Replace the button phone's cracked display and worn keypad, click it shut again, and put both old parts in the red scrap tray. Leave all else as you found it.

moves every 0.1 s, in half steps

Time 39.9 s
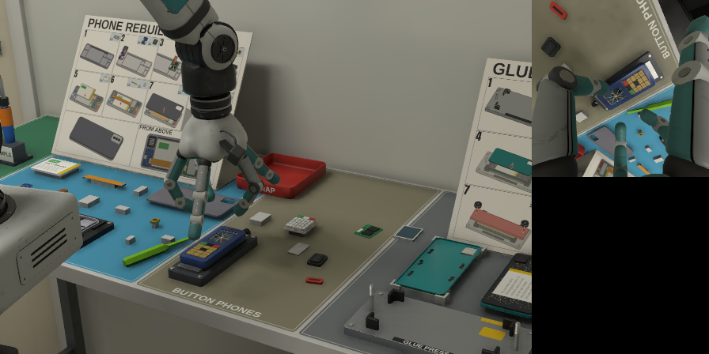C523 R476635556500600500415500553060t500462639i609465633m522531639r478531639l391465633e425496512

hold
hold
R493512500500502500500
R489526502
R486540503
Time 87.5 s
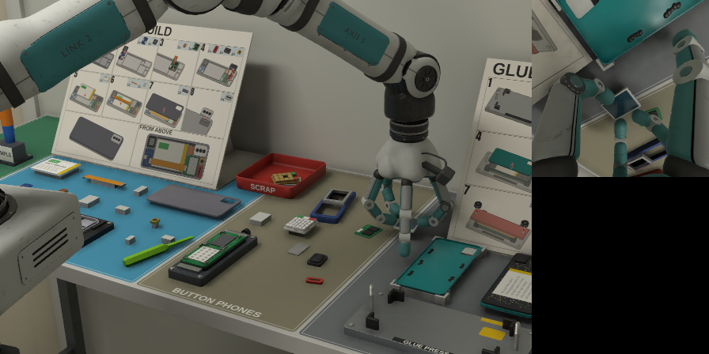C523 R550654573500600500413500548034t500474633i598468640m514520633r486520633l402468640e472542530

hold
hold
R497478501
R496456499
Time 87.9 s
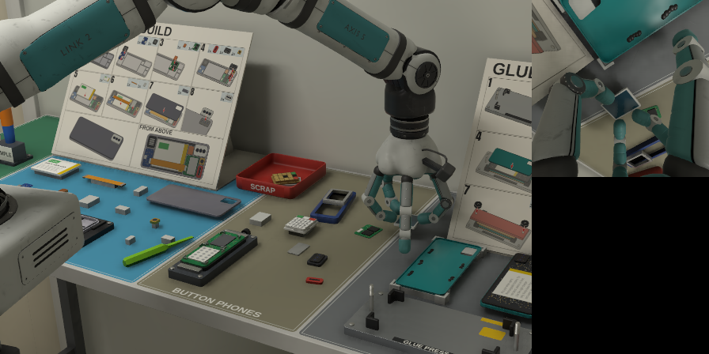C523 R550651573500600500413500548035t500474633i598468640m515520633r484520633l402468640e472541530

R482434498
R463426494
R432442492500502500500
R410466489
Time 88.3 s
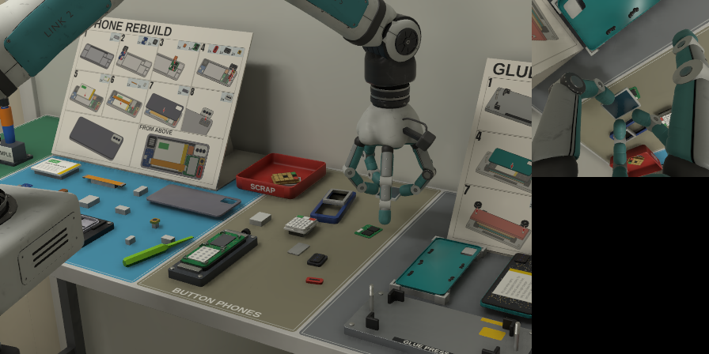C523 R543639572500600500413500549035t500474633i598468640m515520633r484520633l402468640e464528527

R399486488498502499500
R395494486498502499500
R395498486
R398498486499504502500
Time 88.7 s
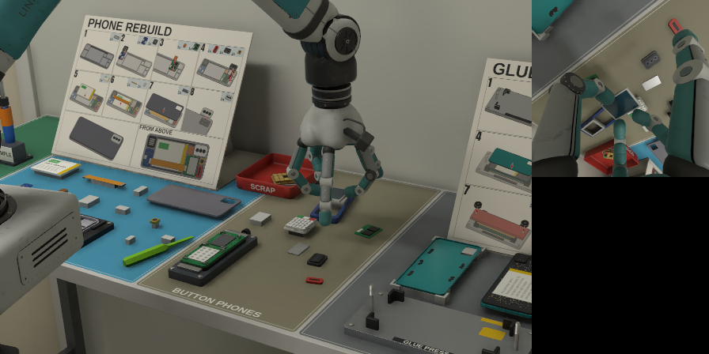C523 R518638568501600499414501550035t500474633i598468640m515520633r484520633l402468640e452514525

R397498487
R395498486500504500500
R395498486
R398498486498502499500t500504497m501498499r501497499
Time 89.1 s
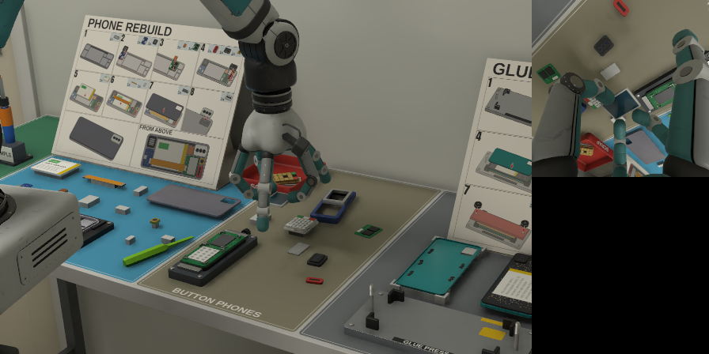C523 R496638566502600499415502553035t500474633i598468640m515520633r484520633l402468640e439504521

R400504487
R404514487499502502500
R425536489
R450554492
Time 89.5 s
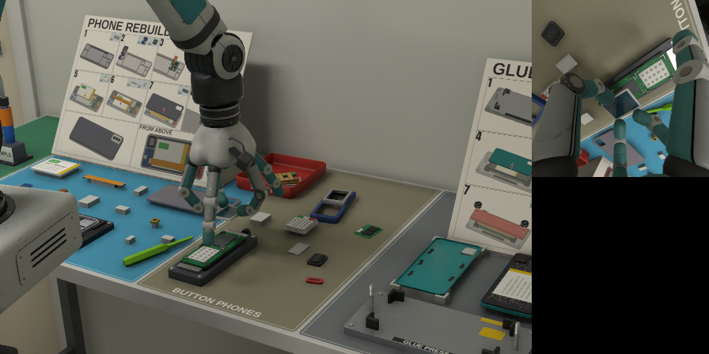C523 R479641563502600498416503554035t500474633i598468640m515520633r484520633l402468640e431500520

R475552495
R491538496
R497518498
hold
